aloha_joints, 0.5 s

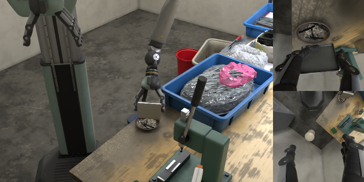R joints 131 -17 -121 57 -78 56 69, 551 102 597, 0 0 -100, 0 100 0, 126, tips 0 -75 145, 23 74 147, 0 74 147, -23 74 147. L joints -13 77 -80 103 47 -8 -41, 252 421 92, 69 -14 -71, 35 93 15, 106, tips 0 62 148, 23 -8 147, 0 -62 147, -23 -59 151. Torso joints 919. Camera 1401 271 987, -82 6 -57, 9 100 -2
[-0.235, 1.344, -1.402, 1.798, 0.828, -0.136, -0.722, 0.84, 0.000, 0.062, 0.148, 0.023, -0.008, 0.147, 0.000, -0.062, 0.147, -0.023, -0.059, 0.151, 2.285, -0.297, -2.111, 0.993, -1.355, 0.972, 1.200, 1.00, 0.000, -0.075, 0.145, 0.023, 0.074, 0.147, 0.000, 0.074, 0.147, -0.023, 0.074, 0.147, 0.919]

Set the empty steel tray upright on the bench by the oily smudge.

[-0.060, 1.517, -1.317, 1.872, 0.281, -0.116, -0.753, 0.73, 0.000, 0.045, 0.150, 0.023, -0.007, 0.147, 0.000, -0.063, 0.147, -0.023, -0.034, 0.153, 2.285, -0.294, -2.108, 0.995, -1.355, 0.970, 1.201, 1.00, 0.000, -0.075, 0.145, 0.023, 0.074, 0.147, 0.000, 0.074, 0.147, -0.023, 0.074, 0.147, 0.919]
